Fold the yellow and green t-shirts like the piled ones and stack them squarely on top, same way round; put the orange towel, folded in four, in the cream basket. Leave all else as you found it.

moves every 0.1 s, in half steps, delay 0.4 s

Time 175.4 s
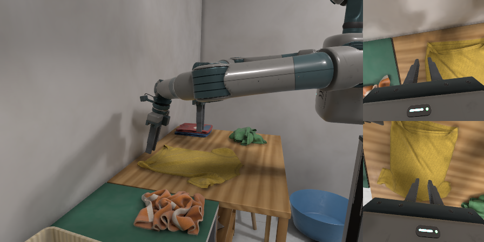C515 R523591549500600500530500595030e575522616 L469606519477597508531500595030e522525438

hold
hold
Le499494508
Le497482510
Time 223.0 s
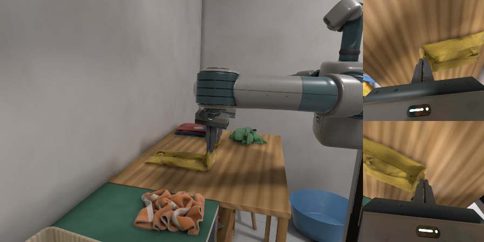C515 R541606550488598483599511492004e591551634 L531604523501597524408492538003e523526423

R421490530500508500500 L422490528
R423492530500508500500 L424494526500494500500
R434494525 L434496523
R448494520500506502500 L448496518
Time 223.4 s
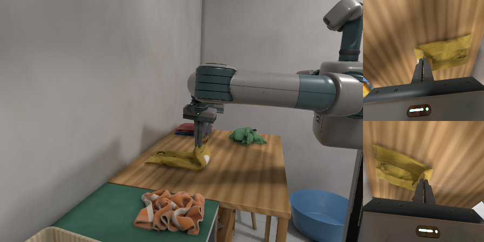C515 R528602555488597480599510487004e590549634 L518601528501598522407493536003e523524428

R469496514 L469496512
hold
hold
L500498500
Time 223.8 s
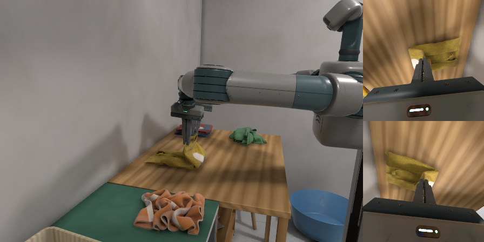C515 R517601559488597480598509483004e587548630 L507600532500598522406493534003e522525433

hold
hold
hold
R490498503500502500500 L490498503500498500500
R477500508500504498500 L477500508
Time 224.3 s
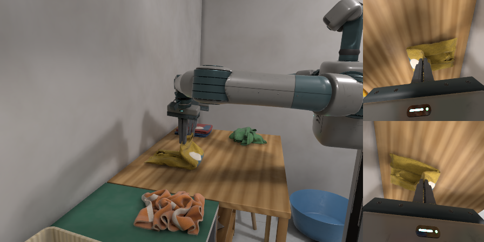C515 R513601561486597480598510482004e586548629 L503600533500598522406493533003e522525436

R457502517500506498500 L457504517500496500500e497508534
R442506522500508498500 L442510522e499510540
R432510527500508500500e472498468 L432514525500494500500
R430514529500510500500e469498464 L430516525
R428518529500510500500 L430520527502494502500
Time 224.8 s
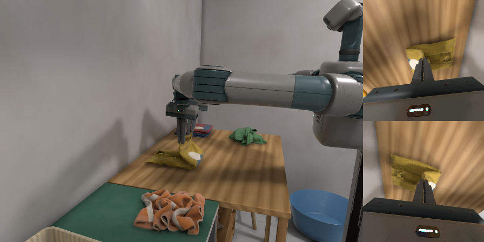C515 R511601562487597480598509481004e585548629 L501600534500598522406493533003e522525436

R430524527500510500500 L432526525502494502500
R432530527500510500500 L432532523502494502500
R436538525500510500500 L436538523500494500500
R442546526500512500500 L440544522500494500500
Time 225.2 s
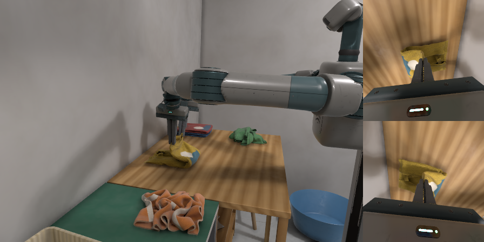C515 R500603566488597480597508476004e581547624 L490603538501598521405494530003e521527443

R448552522500512500500 L446552520500494500500
R456558519500512500500 L455560517500492502500
R465562515500512500500 L465564511500492502500
R475558508500510500500 L475560508
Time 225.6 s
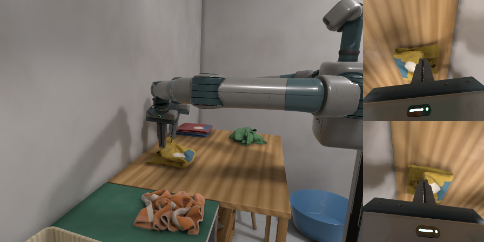C515 R489608570488597480596506471004e577548618 L479608542500598522404494528003e521532452

R488550505500510500500 L486548505500496500500
R496532502 L494530502500496500500
R500514502
hold
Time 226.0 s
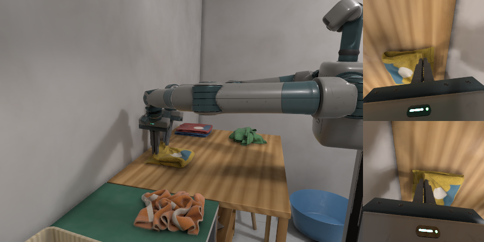C515 R482618573487597480594505465004e573551611 L472618545500598522403495524003e523538461

hold
hold
hold
R490490503504500506524 L490490503504500506524
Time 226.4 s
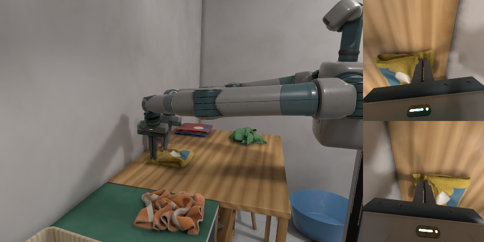C515 R480623574487597481592505462004e572554608 L471623546500598522403495523004e524543465

R477482506505500514500 L479480506505500514500
R467474510507500519500 L469474510507500519500
R467472510506502521500 L469472510506498521500
R475466506505502516500 L477468506
R490460503 L490462501503498510500
R500454502502500506500 L498454498
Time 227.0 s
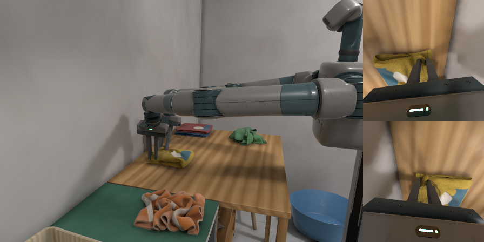C515 R479623574484597482592508462028e572554609 L469623546497597523403492522027e523542464

R506452500 L504452494502500504500
R510452499 L509452493
R512456497 L513456493
R510466497 L510466495
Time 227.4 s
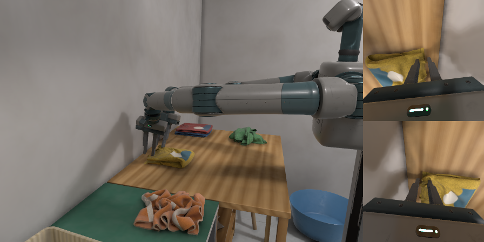C515 R474618576475596485591517462028e573552611 L465618547488596525404483521028e523539462

hold
hold
hold
hold
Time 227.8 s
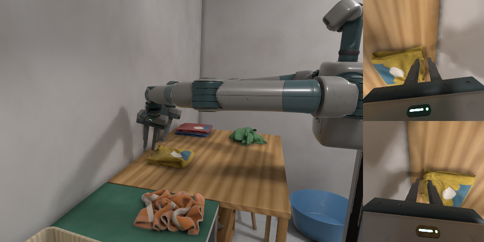C515 R475611576474595485591519462028e574549613 L465611547486596526404481521028e522535458

hold
hold
L502496498
L502496498
R502498498
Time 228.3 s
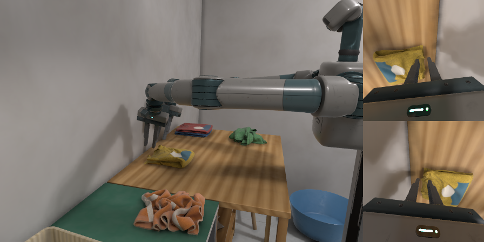C515 R476609576474595485591519462028e574548614 L466609546487596526404481521028e522533458

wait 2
R516488495500500500532 L515488493500500500532
R531478490500498498500 L529478488498502498500
R551464484500494496500 L552466480496504496500
R570458477500492494500 L570460473494504494500
R582460472503490492500 L585464466495506492500
R592470471503490492500 L593472465495506492500
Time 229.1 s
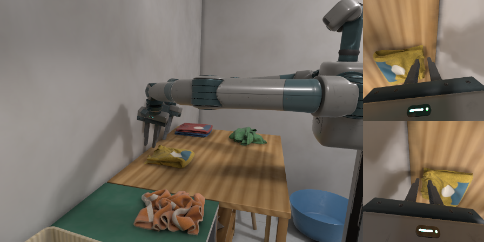C515 R476608575474595485591519462043e574548614 L466608546487596526404481521033e522533457

R597484467503490492500 L597484463494506494500
R599496467501490492500 L597496463494506494500e499482458
R599508467501490492500 L597506463494506494500
R595514467500490494500 L595512465494506496500
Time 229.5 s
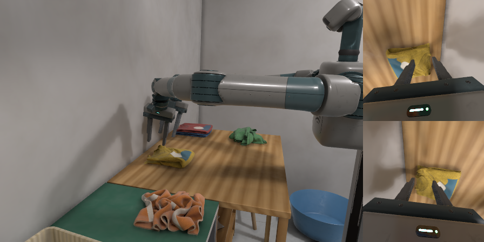C515 R485603573477596485592517465060e578545620 L476603543489596524404484523060e521528450

R582518472502490494500 L583518470
R564518477 L564518477496504498500
R541512485 L539512485
L521506492
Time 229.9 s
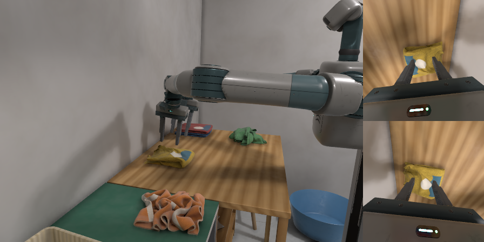C515 R500601568481597485594514470060e583545626 L490601537493597522405487527060e521525442

L510502497500500498500
hold
hold
hold
